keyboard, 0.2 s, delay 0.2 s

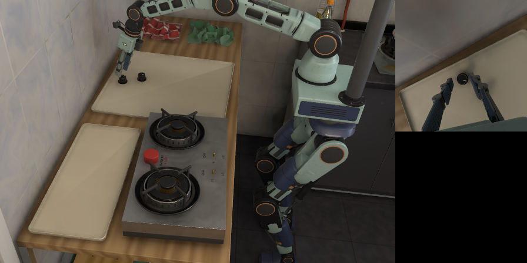R -269 915 1543, -28 95 10, 35 0 94, 48. Base. Camera 1785, 3 62 78, 100 -5 0

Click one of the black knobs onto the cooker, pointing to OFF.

> f14
